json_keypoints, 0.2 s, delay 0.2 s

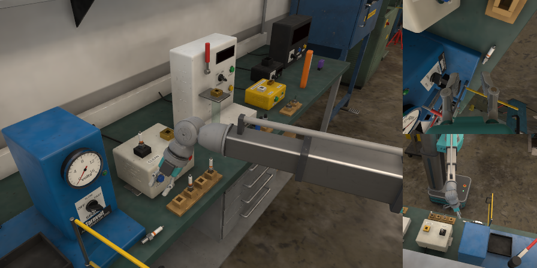R 336 -829 139, 39 -28 -88, -20 90 -38, 34. Camera 742 -359 732, -65 -51 -56, -62 79 0
{"arm": {"points": [288.9, -795.5, 244.5, 341.3, -853.5, 149.6, 330.3, -805.1, 129.2]}}

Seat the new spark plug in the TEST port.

{"arm": {"points": [301.9, -801.9, 248.9, 366.5, -838.0, 150.7, 370.7, -784.5, 148.5]}}
